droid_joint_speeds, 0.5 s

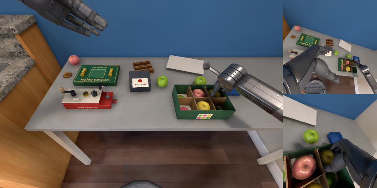R joints 58 55 -61 93 35 -80 83, 557 -386 62, 5 6 -100, 70 -71 0, 41, tips 16 9 125, 15 85 126, 6 45 63, -10 43 56, -22 41 51. L joints 91 42 -39 114 85 -95 111, 433 96 450, 3 -81 -59, -89 -28 35, 96, tips 15 12 123, 21 -106 124, 4 -106 125, -13 -107 122, -28 -104 102. Torso joints 284. Base. Head 0 46. Camera 96 -1 572, 66 0 -75, 0 -100 0

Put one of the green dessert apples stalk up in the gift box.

[0.18, 0.03, 0.11, 0.09, 0.13, -0.24, -0.13, 0.57, -0.001, -0.003, 0.000, 0.000, 0.000, 0.000, 0.000, -0.001, 0.016, 0.000, -0.005, 0.014, 0.001, -0.004, 0.013, 0.00, 0.00, 0.00, 0.00, 0.00, 0.00, 0.00, 0.00, 0.000, 0.000, 0.000, 0.000, 0.000, 0.000, 0.000, 0.000, 0.000, 0.000, 0.000, 0.000, 0.000, 0.000, 0.000, 0.000, 0.000, 0.000, 0.000, 0.00, 0.00]
